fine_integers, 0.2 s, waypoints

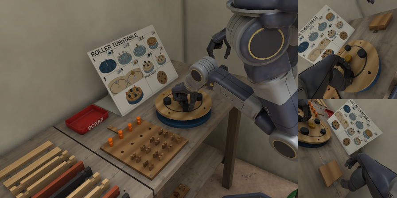R 418 -292 934, 1 0 -100, 84 54 1, 42, tips 15 18 124, 24 75 125, 6 75 125, -10 40 66, -22 39 60. L 355 60 869, 2 -1 -100, -92 38 -2, 22, tips 15 -28 123, 23 -64 125, 6 -66 125, -10 -43 56, -22 -41 51. Base. Camera -106 714 1413, 61 -59 -53, -74 -67 -9
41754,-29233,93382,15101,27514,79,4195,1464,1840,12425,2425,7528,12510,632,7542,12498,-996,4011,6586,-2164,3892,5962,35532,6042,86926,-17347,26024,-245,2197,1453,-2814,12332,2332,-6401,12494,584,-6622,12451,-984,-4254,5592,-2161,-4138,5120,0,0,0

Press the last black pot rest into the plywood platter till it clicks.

41819,-29178,93388,15106,27521,37,4203,1399,1816,12424,2404,7472,12506,609,7546,12472,-1002,4024,6594,-2144,3891,5964,35477,6198,85137,-17419,26128,2,714,2024,-6802,10399,2009,-4101,11600,515,-4385,11424,-994,-4275,5555,-2098,-4052,5193,9,-2,0
